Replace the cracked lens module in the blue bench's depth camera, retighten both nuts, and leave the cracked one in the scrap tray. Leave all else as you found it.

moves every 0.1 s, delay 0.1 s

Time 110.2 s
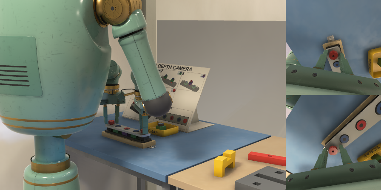C511 R496610645500600500469500595035e509566574 L465610681500600500594500533034e397555654

R500500500
R500500500500500500465 L499500499500500500465
hold
hold
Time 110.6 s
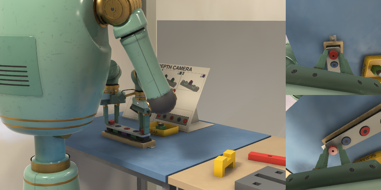C511 R497610645500600499457501591025e511565575 L465609681500600500590500544025e398555653

L500500500
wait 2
R499499500501523500500 L500500500500521500500
R499500500501545500500 L500500500500542500500
R499500500501554500500 L499500500500552500500
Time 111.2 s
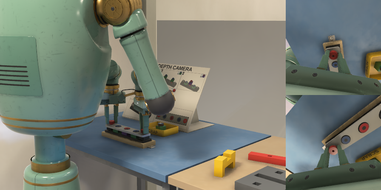C511 R497610645500600499468501595025e510565575 L465609681500600500594500534024e398555653

R499500500501555500500 L499500499499553500500
R499500500501556500500e462509499 L499500500499553500500
R499500500501556500500 L500500500499552499500
R499500500501555499500 L500500500499552499500
